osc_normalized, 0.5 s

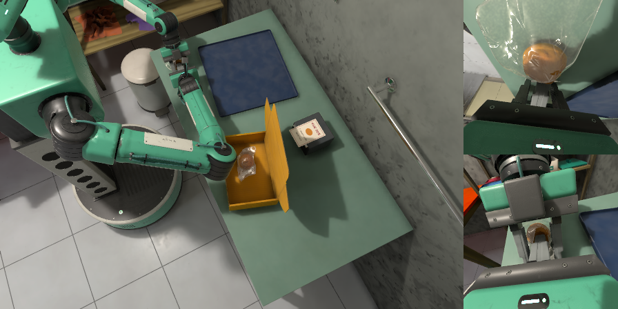R 451 113 23, 6 90 -44, 100 -6 0, 0. L 449 79 16, -3 -57 -82, 100 -6 0, 42. Base. Camera 305 -747 1187, 15 33 -93, 91 -41 0

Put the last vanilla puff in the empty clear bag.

[-0.001, 0.018, -0.003, 0.020, -0.007, 0.001, 1.00, 0.000, 0.000, 0.000, 0.000, 0.000, 0.000, 0.24, 0.000, 0.000, 0.000]
